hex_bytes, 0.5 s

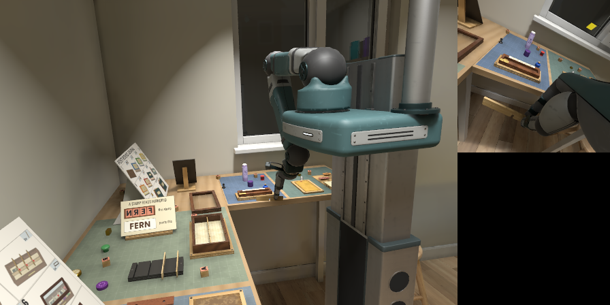R 166 410 1036, -26 96 8, 14 -4 99, 0, tips 16 37 125, 17 50 125, 6 45 63. Base. Camera 503, -1 21 98, 100 5 0

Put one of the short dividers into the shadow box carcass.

8088047F8800800800FFF800800800800800800800800800E34889A4D
